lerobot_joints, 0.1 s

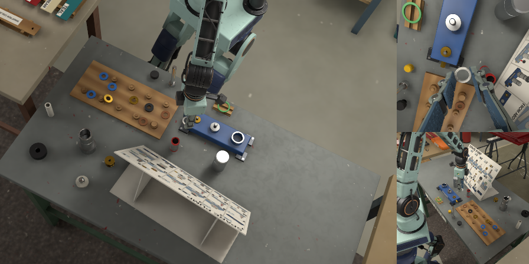R joints -36 24 -3 115 1 41 75, 388 237 119, 0 -1 -100, 67 74 -1, 31. Torso joints 354. Base. Camera 978 559 1495, -38 -18 -91, -64 75 12
{"j1.pos": -36.2, "j2.pos": 24.2, "j3.pos": -2.9, "j4.pos": 115.4, "j5.pos": 1.4, "j6.pos": 40.9, "j7.pos": 74.6, "grip.pos": 22, "t1.pos": 353.6, "forward.pos": 0.0, "left.pos": 0.0, "turn_left.pos": 0.0}

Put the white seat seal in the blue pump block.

{"j1.pos": -41.2, "j2.pos": 24.4, "j3.pos": -1.2, "j4.pos": 114.0, "j5.pos": 1.0, "j6.pos": 42.2, "j7.pos": 78.4, "grip.pos": 16, "t1.pos": 353.6, "forward.pos": 0.0, "left.pos": 0.0, "turn_left.pos": 0.0}
